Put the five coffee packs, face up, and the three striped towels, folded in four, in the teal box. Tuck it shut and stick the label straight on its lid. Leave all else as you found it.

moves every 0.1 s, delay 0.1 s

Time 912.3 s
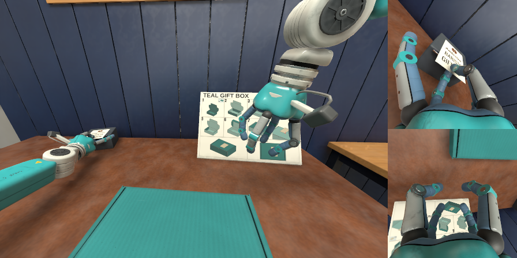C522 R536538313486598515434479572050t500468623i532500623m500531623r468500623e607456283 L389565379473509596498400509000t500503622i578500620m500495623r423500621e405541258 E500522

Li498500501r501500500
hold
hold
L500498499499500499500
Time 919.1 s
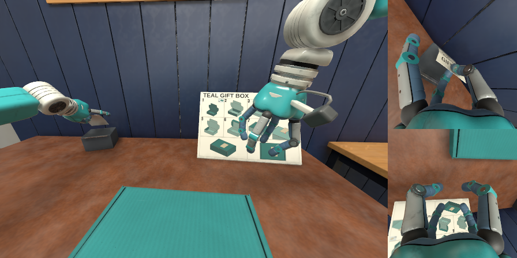C522 R536538313486598515434479572050t500468623i532500623m500531623r468500623e607456283 L387542386476547585487412545000t500504622i576500622m500495622r425500622e386517269 E500522

hold
hold
B495500500
B483500500
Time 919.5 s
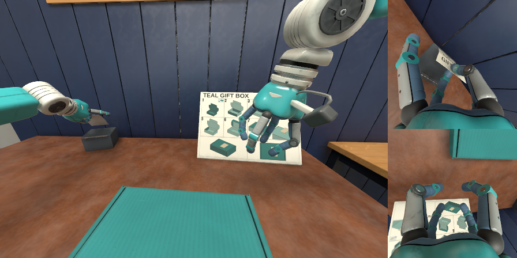C522 R536538313486598515434479572050t500468623i532500623m500531623r468500623e607456282 L387542386476547585487412545000t500504622i576500622m500496622r425500622e386517268 E500522

B470500500
B458500500
B449500499
B444500499
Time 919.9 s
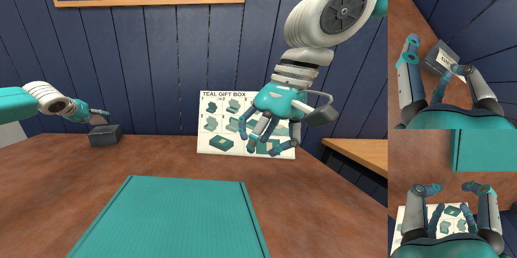C522 R536538313486598515434479572050t500468623i532500623m500531623r468500623e607456279 L387542386476547585487412545000t500504623i576500622m500496622r425500622e386517266 E500522

B443500499
Lt500488493m500517488 B447500499
B454500498
B465500498
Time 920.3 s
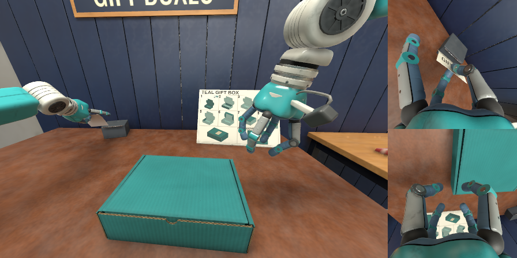C522 R536537313486598516434479572050t500468623i532500623m500531623r468500623e607456281 L387541386476547585487412545000t500505623i576500622m500496621r425500622e386517267 E500522

B478500498
hold
hold
hold
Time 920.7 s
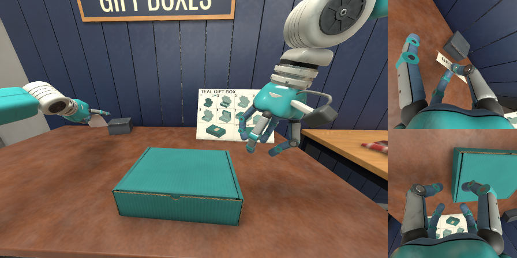C522 R536538313486598516434479572050t500468623i532500623m500531623r468500623e607456283 L387542386476547585487412545000t500505623i576500622m500496621r425500622e386517269 E500522

hold
hold
hold
hold
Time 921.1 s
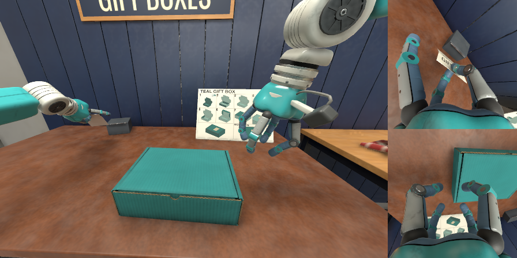C522 R536538313486598515434479572050t500468623i532500623m500531623r468500623e607456283 L387541386476547585487412545000t500505623i576500622m500496621r425500622e386517269 E500522

hold
hold
R500498499500499500500t500502500i498500500m500498500r502500500 L503497496t500487492m500516489
R500499500500497499500t500503500i495500499m500495499r505500499 L507497494501501500500
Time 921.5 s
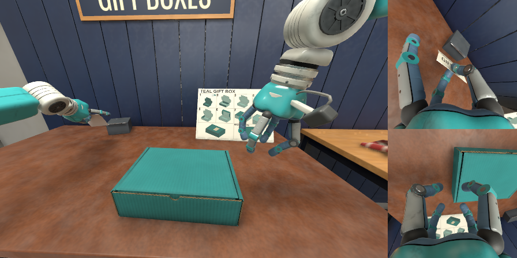C522 R536538313486598515433479572050t500468623i532500623m500531623r468500623e607456283 L387542386476547585487412545000t500505623i576500622m500496621r425500622e386517269 E500522

R500499501500495499500t500509497i486500495m500485495r514500495 L509497492
R500498501500494499500t500503499i495500499m500495499r505500499 L512497490501501501500
R500498502500494498500t500498501i503500501m500504501r497500501 L515496488502501501500
R500499502501493498500t500496502i507500503 L517496486502502500500
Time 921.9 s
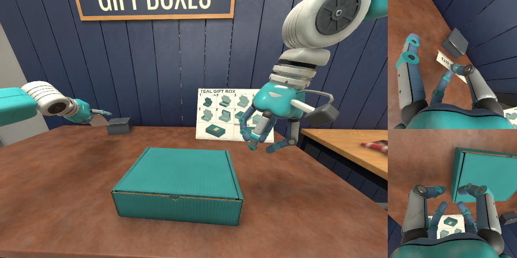C522 R536538314486598514428481567035t500474621i523500621m500522621r477500621e606456283 L392541382477546586488411544000t500505623i576500622m500496621r425500622e384520266 E500522

R500499502501492498500 L518496486502502500500
R500499502500492499500m500502501 L518496486502502501500
R500499502500492499500 L518496486502502501500
R500499503500492498500 L518497486502501500500
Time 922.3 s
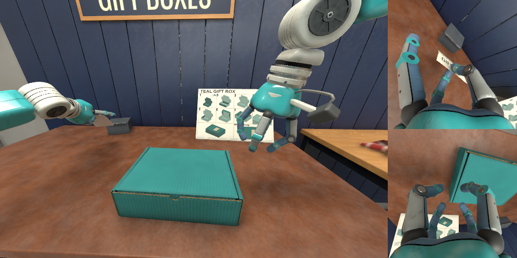C522 R536538315487598513420482557045t500471623i529500623m500529623r471500623e606457284 L399539376479543588490410542000t500505623i576500622m500496621r425500622e383523262 E500522

R500499502500493498500 L518496487502501500500
R500499502500493498500 L518496487502502501500
R500499502500492498500 L519496486502502501500
R500499503501492499500 L518497486502502500500e504510493
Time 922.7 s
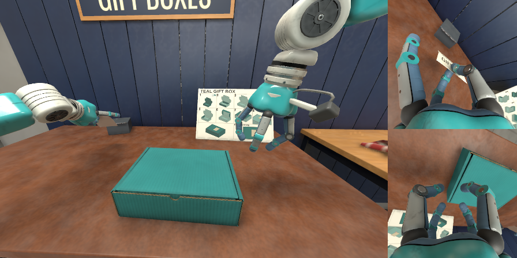C522 R536538316489599511413485548045t500471623i529500623m500529623r471500623e605457284 L407538370481540590492408539000t500505623i576500622m500496621r425500622e383526259 E500522

R500499503501493499500 L518497487502502500500
R500499503500493498500 L518497487t500487491m500515490
R500499502500492498500 L519497487502502501500
R500499502500492499500 L519497487
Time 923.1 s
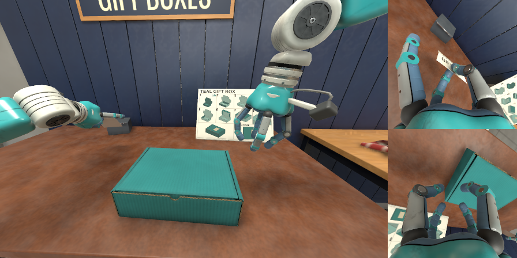C522 R536538318490599510408487537045t500471623i529500623m500529623r471500623e604458285 L416538365483538591493407537000t500505623i576500622m500496621r425500622e385530256 E500522

R500499502500493499500 L518498486501502500500
R500499503500493498500 L518498487502502500500
R500499503501493498500 L519498487
R500499503501493499500e497498501 L519497487502501501500
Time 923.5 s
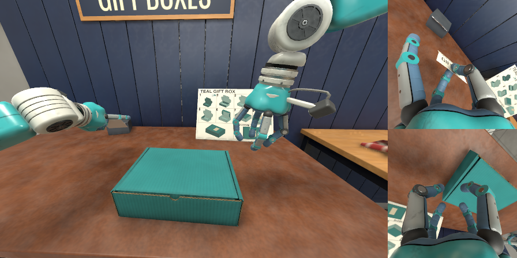C522 R536538319491599509404489526045t500471623i529500623m500529623r471500623e603458286 L424537359485535593494406535000t500505623i576500622m500496621r425500622e387533255 E500522

R501499502500492499500 L519497487502502501500
R500499502500492499500 L518498487501502500500
R499499503500493499500 L518498487501502500500
R500499503500493498500 L519498487502502500500
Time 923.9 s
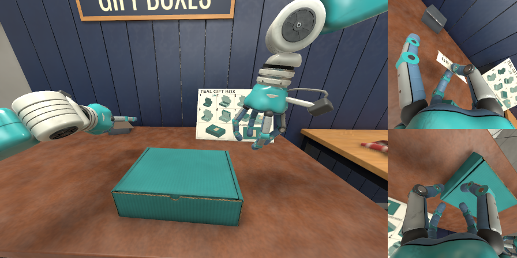C522 R536539321491599508402490515045t500471623i529500623m500529623r471500623e602458286 L432537354487533594495406533000t500505623i576500622m500496621r425500622e390536253 E500522

R500500503501493498500 L519499487502502500500
R500500503501493499500 L519499487501502500500
R500499503500493499500 L519499488501502500500e510509497
R500499503500492499500 L519498488
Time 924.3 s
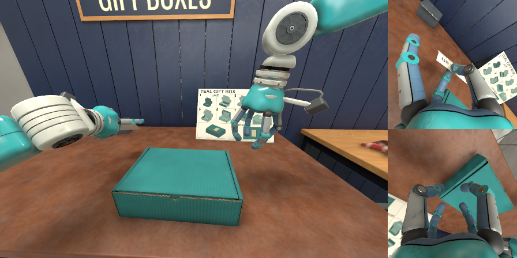C522 R536539322493599508400492504045t500471623i529500623m500529623r471500623e601459287 L441536348490531595497405531000t500505623i576500622m500496621r425500622e393539252 E500522

R500499502500492499500 L519499487501502500500
R500499502500493499500 L520499488502502500500
R500500503500493499500 L519499488502502501500
R500500503500493499500 L519499487
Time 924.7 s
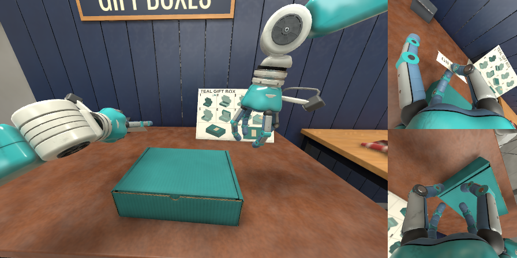C522 R536539324493600507400494492045t500471623i529500623m500529623r471500623e600460287 L449536343493529595497404529000t500505623i576500622m500496621r425500622e397542251 E500522

R500500503500493498500 L519499488501502500500t500486491m500514491
R500500503500493498500 L519499488501502500500
R499500503500492499500 L519499488501502500500
R499500503500492499500 L519500488501502500500
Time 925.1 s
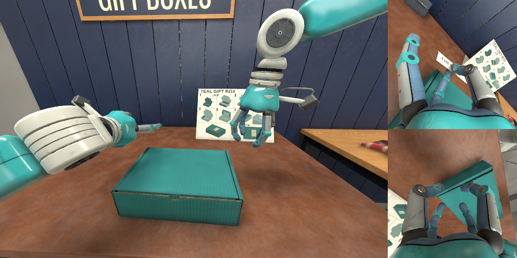C522 R536540325495600506402496481045t500471623i529500623m500529623r471500623e599461288 L458536338495528596499404528000t500504623i576500622m500496621r425500622e402544251 E500522

R499500503500493499500 L519500488502502500500
R499500503500493499500 L519500488
R499500504500493499500e495500502 L519500488501502500500
R500500504500493499500e495500502 L519499488501502500500
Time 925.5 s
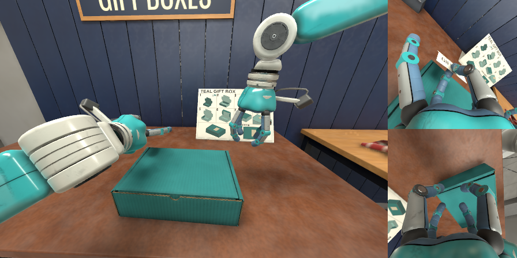C522 R536541327496600505405497470045t500471623i529500623m500529623r471500623e597462289 L466537333498526597499403526000t500504623i576500622m500496621r425500622e407547250 E500522

R499500503499493499500e495501502 L519500488501502500500
R499501502499492499500 L520500488501502500500
R499501504500492499500 L520500488501502500500
R499501504500493499500 L519500488501502500500
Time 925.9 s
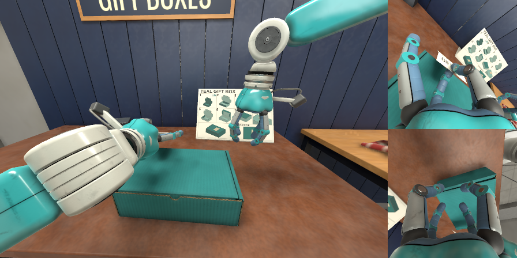C522 R536542329497600503409498459045t500471623i529500623m500529623r471500623e595463290 L475537328501524597500403524000t500504623i576500622m500496621r425500622e412549249 E500522

R499500503500493499500 L519501489501502500500
R499500503500492499500 L520501489501502500500
R499501504499492499500 L519500488501502500500
R499501504499493499500 L519500488501502500500
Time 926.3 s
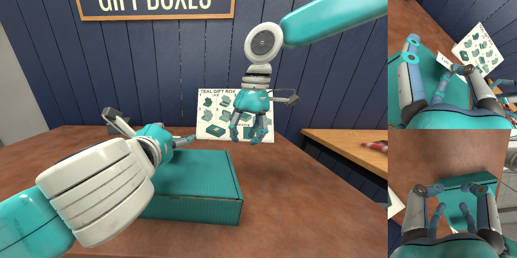C522 R535542331498600502414499449045t500471623i529500623m500529623r471500623e593465291 L484538323504523597501403523000t500504623i576500622m500496621r425500622e418550248 E500522

R498501503499493499500 L519501489501502500500
R498501503500493499500 L519501489
R499501503500493499500 L517501490501501500500
R500500503500494499500 L515500492501502500500
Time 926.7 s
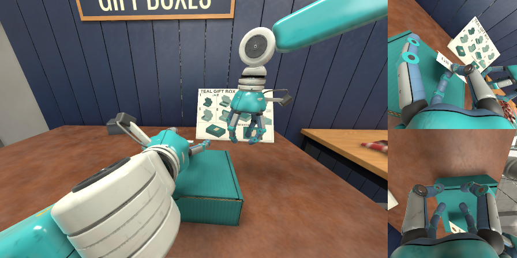C522 R535544333499600501420500440045t500471623i529500623m500529623r471500623e591466292 L492539318506522597501402522000t500504623i576500622m500496621r425500622e424551247 E500522

R499499501500496499500 L511500494
R499499501500497500500 L507500495
L504499497
hold
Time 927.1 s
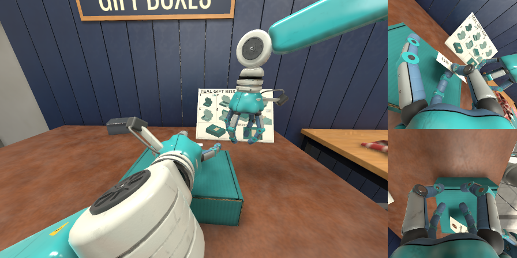C522 R535544334500600500424500435045t500471623i529500623m500529623r471500623e590467292 L496540316507521598502402521000t500504623i576500622m500496621r425500622e426552247 E500522

Lm500513492
L499499499
hold
hold
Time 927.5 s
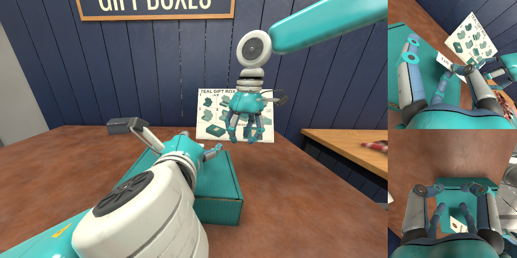C522 R534544334500600500424500435045t500471623i529500623m500529623r471500623e590467292 L496540316507521598502402521000t500504623i576500622m500496622r425500622e426552247 E500522

L500500499
L500501500
L500503501
L500504501
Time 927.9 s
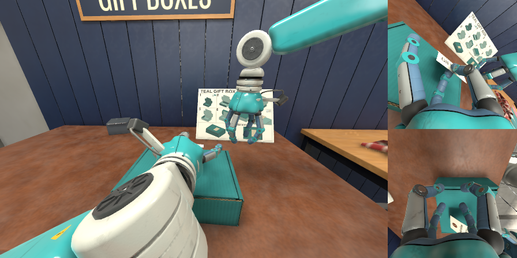C522 R534544334500600500424500435045t500471623i529500623m500529623r471500623e590467292 L496540316507521598502402521000t500504623i576500622m500496622r425500622e426552247 E500522

L500505500
L500506500500501500500
L499506501
L499506501
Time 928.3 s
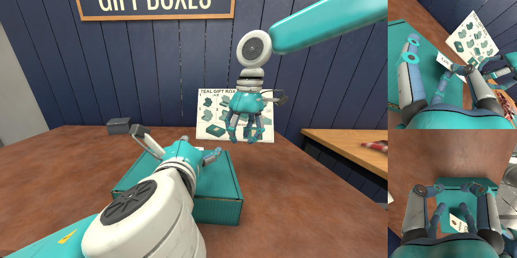C522 R534544334500600500424500435045t500471623i529500623m500529623r471500623e590467292 L496543317508521597502402521000t500504623i576500622m500496622r425500622e425552246 E500522

L500506501
L500505501
L499503500
L499501500t500485490
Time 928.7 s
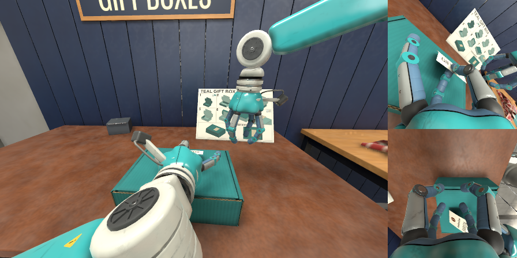C522 R534544334500600500424500435045t500471623i529500623m500529623r471500623e590467292 L496546318508521597502402521000t500504623i576500622m500496622r425500622e424552246 E500522

hold
hold
L500499499
hold
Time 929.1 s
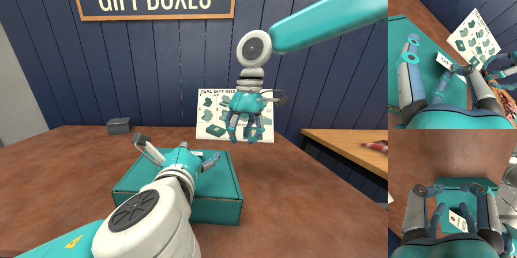C522 R534544334500600500424500435045t500471623i529500623m500529623r471500623e590467292 L496547318508521597502402521000t500504623i576500622m500496622r425500622e424552246 E500522

hold
hold
L500500499
hold
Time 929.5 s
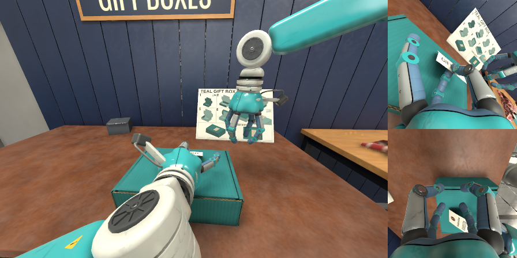C522 R534544334500600500424500435045t500471623i529500623m500529623r471500623e590467292 L496547318508521597502402521000t500504623i576500622m500496622r425500622e424552245 E500522

L500501499
L500502499
L500502499
L500501498
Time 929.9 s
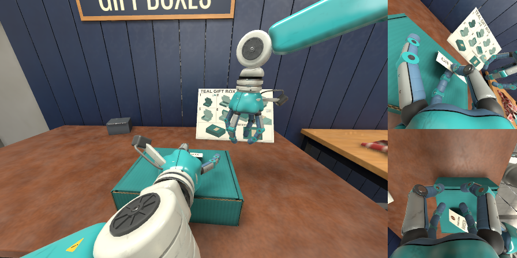C522 R534544334500600500424500435045t500471623i529500623m500529623r471500623e590467292 L496548318508521597502402521000t500504623i576500622m500496622r425500622e424552245 E500522

L500501498
L500501498499500500500
L500501497498500500500
L500501497497500500500
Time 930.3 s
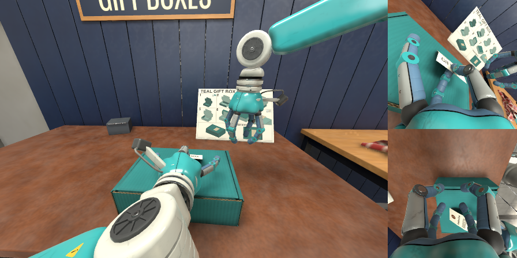C522 R534544334500600500424500435045t500471623i529500623m500529623r471500623e590467292 L496549317508522597502402522000t500504623i576500622m500496622r425500622e424552244 E500522

L500501497497500500500
L500501497497500500500
L500501498497500500500
L500501498497500501500
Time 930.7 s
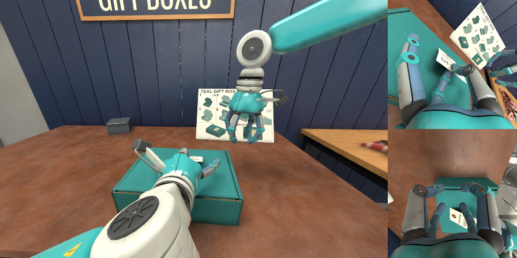C522 R534544334500600500424500435045t500471623i529500623m500529623r471500623e590467292 L496550316508527596502404526000t500504623i576500622m500496622r425500622e424553244 E500522

L500501498496500501500
L500501498495500500500
L500501498495500500500
L500501498496500500500
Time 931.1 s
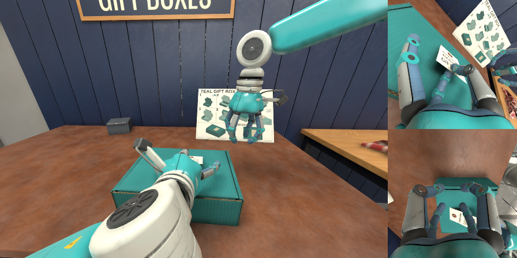C522 R534544334500600500424500435045t500471623i529500623m500529623r471500623e590467292 L496552316508533594503406533000t500504623i576500622m500496622r425500622e425553244 E500522

L500500498496500500500
L500500499495500501500
L500500499495500501500
L500501499495500500500
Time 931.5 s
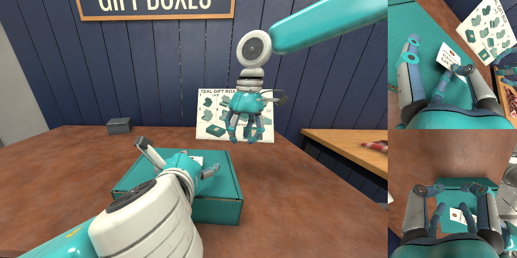C522 R534544334500600500424500435045t500471623i529500623m500529623r471500623e590467292 L496553315508540591504408539000t500504623i576500622m500496622r425500622e426553245 E500522

L500501499495500500500
L500500499496500501500
L500500499496500501500
L500501500495500500500
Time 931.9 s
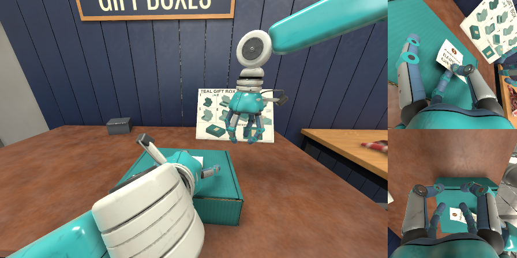C522 R534544334500600500424500435045t500471623i529500623m500529623r471500623e590467292 L496554315507546589504411546000t500504623i576500622m500496622r425500622e427552245 E500522

L500501500495500500500
L500500499495500500500
L500500499495500500500
L500500499496500501500
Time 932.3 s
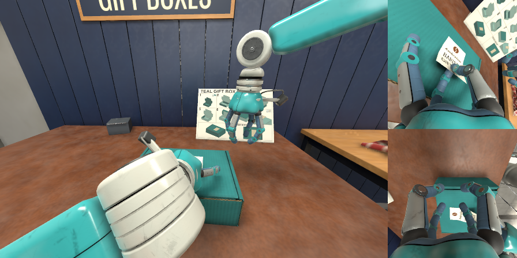C522 R534544334500600500424500435045t500471623i529500623m500529623r471500623e590467292 L496555315507553585504415553000t500504623i576500622m500496622r425500622e429552246 E500522

L500501499496500501500
L500501499495500500500e505501499
L500500499495500500500e505500499
L500500499496500500500e503499501
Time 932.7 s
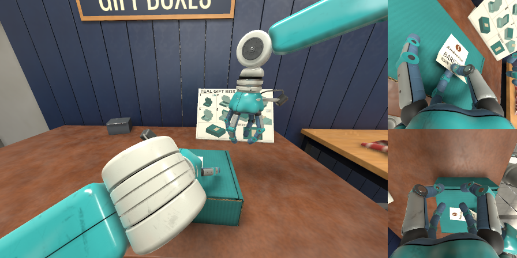C522 R534544334500600500424500435045t500471623i529500623m500529623r471500623e590467292 L496556315507559581505419559000t500504622i576500622m500496622r425500622e430552246 E500522

L500500500497500501500e502499501
L500499500497500501500
hold
L500499499
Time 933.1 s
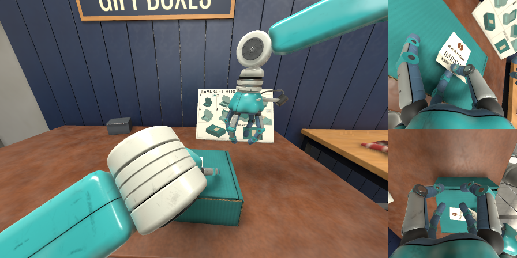C522 R534544334500600500424500435045t500471623i529500623m500529623r471500623e590467292 L496556315506563578506422562000t500504622i576500622m500496622r425500622e432552247 E500522

hold
hold
R498499499500498500500t500509500i491500500m500491500r507500501
R495499499500496500500t500512500i488500500m500487500r511500501
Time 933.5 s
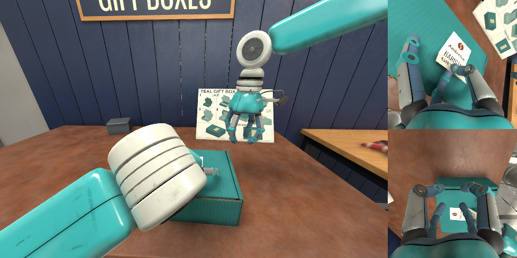C522 R534544334500600500424500435044t500471623i529500623m500529623r471500623e590467292 L496556315507563578506422562000t500504622i576500622m500496622r425500622e431552247 E500522

R493499499500494500500t500512500i487500500m500487500r512500500
R491500499500493500500t500503499i496500498m500496498r505500498
R489500499500491500500t500510495i485500493m500486493r515500493
R487501499500489499500t500502499i497500499m500497499r503500499
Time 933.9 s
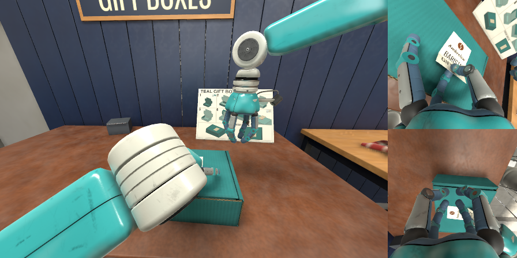C522 R531545334499600500431500428021t500483623i517500622m500517622r482500622e587468293 L496556315507563578506422562000t500504622i576500622m500496622r425500622e431552247 E500522

R486501499500489499500t500509497i488500495m500487495r512500495
R486502498500489500500t500513493i482500489m500481489r518500489
R486502499501489500500t500517489i476500483m500476483r524500483e488501502
R485503499501490500500t500495503i505500504m500505503r494500504e486500502
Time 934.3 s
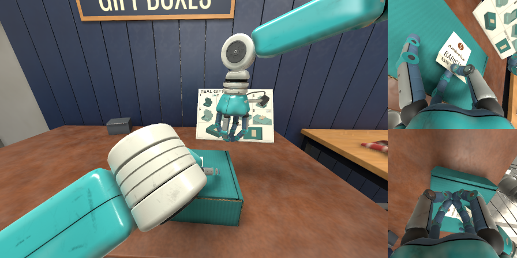C522 R525546333500600500444500417000t500493619i506500618m500506618r494500618e581469294 L496556315507563578506422562000t500504622i576500622m500496622r425500622e431552247 E500522

R485503499500490500500t500495504i505500504m500504503r495500504
R485503499500490500500t500494504i508500505m500507504r493500505
R485503499500490500500t500499500i499500500m500499500r501500500
R485504499500490500500t500499501i503500502m500503502r498500502
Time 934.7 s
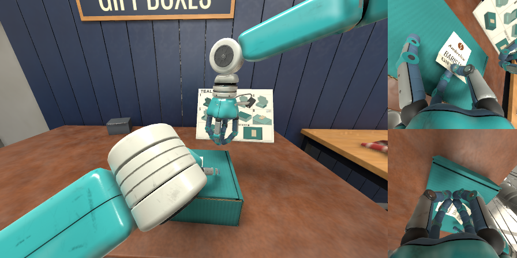C522 R518548333500600500458500409010t500488622i512500622m500511622r489500622e575471295 L496556315506563578506422562000t500504622i576500622m500496622r425500622e431552247 E500522

R485504499500491500500i502500501r498500501
R485504499500491500500t500499501
R485505499501491500500
R485506499501492500500
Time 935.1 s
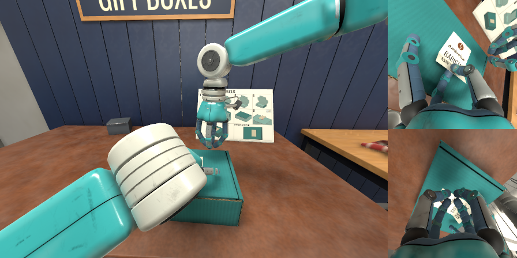C522 R511550333500600499472500404012t500487623i513500623m500513623r487500623e569474295 L496556315507563578506422562000t500504622i576500622m500496622r425500622e432552247 E500522

R486506499500493500500
R486506499500493500500
R486507500500493500500
R487507500501494500500
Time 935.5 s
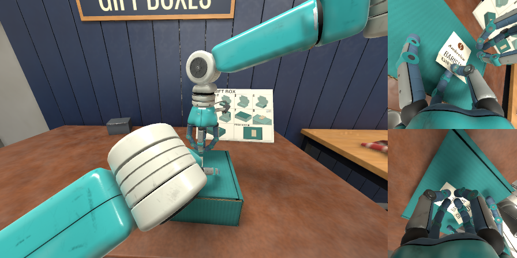C522 R505554333500600500483500401013t500487623i513500623m500513623r487500623e562478295 L496556315507563578506422562000t500504622i576500622m500496622r425500622e432552247 E500522

R489506499501495500500
R491506499500496500500
R493504499500497500500
R495502499
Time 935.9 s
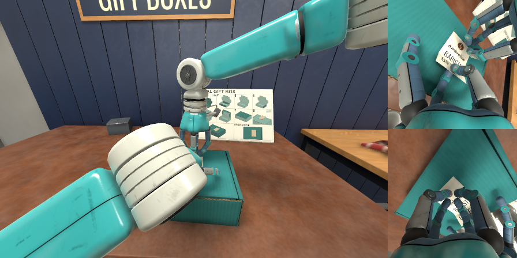C522 R500557333500600500490500401013t500487623i513500623m500513623r487500623e558481294 L496556315507563578506422562000t500504622i576500622m500496622r425500622e432552247 E500522

R497500500
R499500500500499500500
R500499499
hold
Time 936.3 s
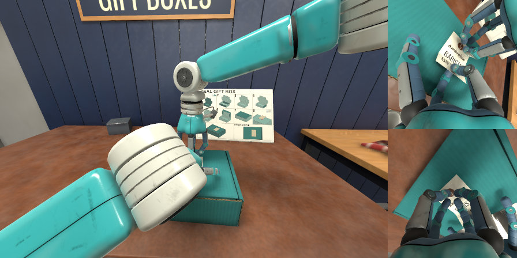C522 R499558333500600500492500400013t500487623i513500623m500513623r487500623e557482294 L496556315507563578506422562000t500504622i576500622m500496622r425500622e432552247 E500522

Lm500513493
hold
R500500499
hold
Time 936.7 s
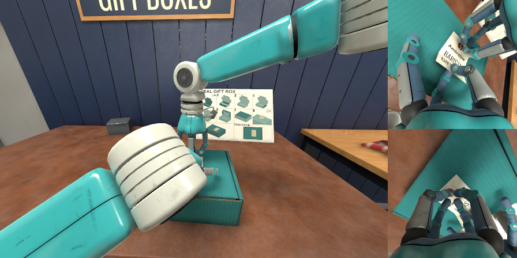C522 R499558333500600500492500400013t500487623i513500623m500513623r487500623e557482294 L496556315507563578506422562000t500504622i576500622m500495622r425500622e432552247 E500522

R500501499
R500502500
R500502500
R500502499
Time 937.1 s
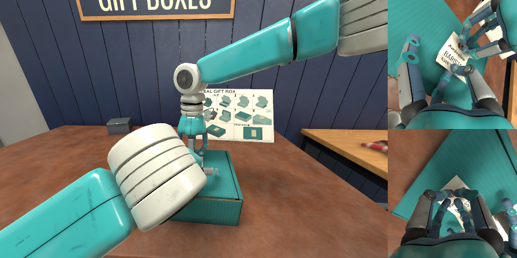C522 R499559333500600500492500400013t500487623i513500623m500513623r487500623e556483294 L496556315507563578506422562000t500504622i576500622m500495622r425500622e432552247 E500522

R500502499
R500502499
R500502499 Lm500514491
R500502499
